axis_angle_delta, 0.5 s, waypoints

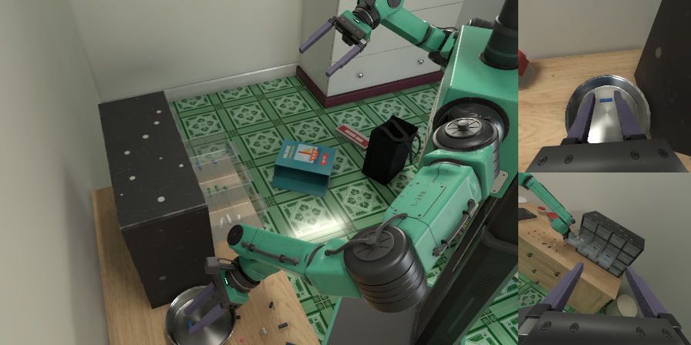R 408 -80 376, 46 79 -39, 88 -37 29, 80. L 464 479 49, 52 53 -67, 71 -70 -1, 35. Camera 174 775 871, 29 -64 -71, -91 -41 -1

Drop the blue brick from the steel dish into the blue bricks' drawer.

right position: 0.0 0.0 0.0; rotation: 0.62 -0.70 0.35 0.1
left position: 0.5 0.3 -2.2; rotation: -0.38 -0.92 -0.06 0.8
